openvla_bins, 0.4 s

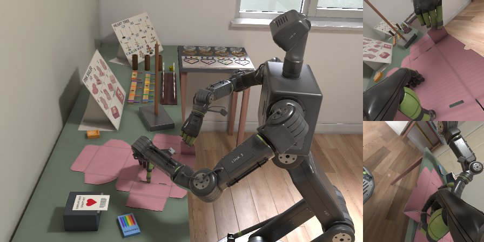R 34 108 1697, -27 81 52, -26 46 -85, 0, tips 17 39 106, 19 52 108, 6 44 64, -10 41 57, -21 41 52. L -127 210 1579, -4 87 50, -4 50 -87, 75, tips 15 -3 124, 21 -93 125, 4 -92 124, -12 -91 122, -28 -92 108. Base. Camera 1755, 4 -87 -49

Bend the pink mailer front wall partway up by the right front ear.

99 120 129 122 140 105 0 128 128 128 128 128 127 128 128 128 128 128 128 128 128 128 128 128 128 128 128 128 212 128 128 128 128 128 128 128 128 128 128 128 128 128 128 128 128 128 128
